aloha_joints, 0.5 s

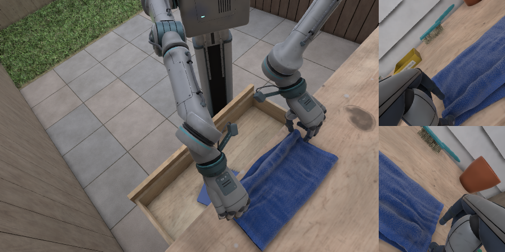R joints 98 -9 -14 13 41 -58 -13, 789 -92 220, 5 -11 -99, 89 46 -1, 18, tips 15 22 122, 15 73 123, 6 36 87, -8 32 78, -18 32 70. L joints 119 29 52 95 51 82 -102, 621 140 199, 1 1 -100, -84 -54 -1, 16, tips 15 -23 122, 15 -71 123, 6 -36 87, -9 -32 79, -18 -32 70. Torso joints 770. Camera 938 -114 799, -57 -8 -82, 12 98 -17
[2.070, 0.502, 0.902, 1.660, 0.886, 1.425, -1.777, 0.17, 0.015, -0.023, 0.122, 0.015, -0.071, 0.123, 0.006, -0.036, 0.087, -0.009, -0.032, 0.079, -0.018, -0.032, 0.070, 1.703, -0.151, -0.252, 0.220, 0.722, -1.007, -0.235, 0.19, 0.015, 0.022, 0.122, 0.015, 0.073, 0.123, 0.006, 0.036, 0.087, -0.008, 0.032, 0.078, -0.018, 0.032, 0.070, 0.770]

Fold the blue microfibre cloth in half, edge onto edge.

[2.033, 0.502, 0.897, 1.594, 0.890, 1.382, -1.802, 0.17, 0.015, -0.023, 0.122, 0.015, -0.072, 0.123, 0.007, -0.036, 0.086, -0.009, -0.031, 0.078, -0.018, -0.033, 0.071, 1.697, -0.150, -0.256, 0.208, 0.726, -1.014, -0.231, 0.19, 0.014, 0.022, 0.122, 0.015, 0.073, 0.122, 0.006, 0.036, 0.087, -0.009, 0.031, 0.078, -0.018, 0.033, 0.071, 0.770]
